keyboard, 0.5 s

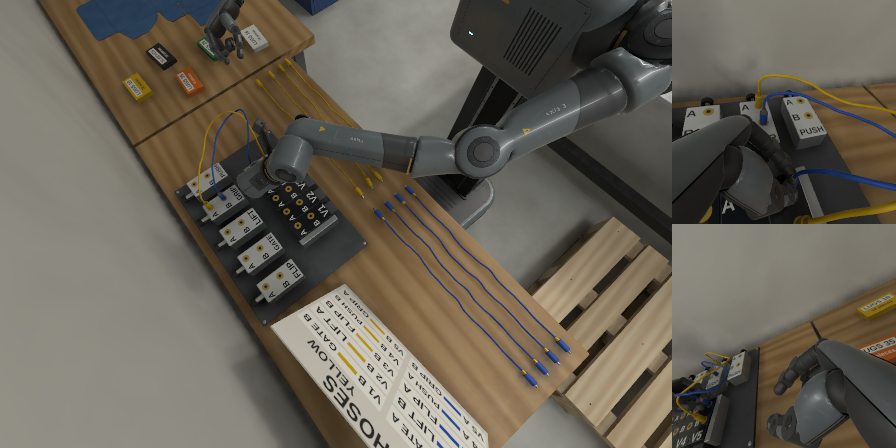R -302 603 693, 38 48 -79, -92 23 -31, 11, tips 16 27 124, 25 65 125, 6 44 75, -13 40 67. L -243 687 394, -20 75 63, 77 -28 57, 0, tips 15 -34 124, 24 -55 124, 6 -45 63, -14 -43 56. Base. Camera 754, -4 94 34, 100 5 0

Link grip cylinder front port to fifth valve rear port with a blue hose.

R> x1 L> r1 z4 thumb -4 23 7 index 1 -19 8
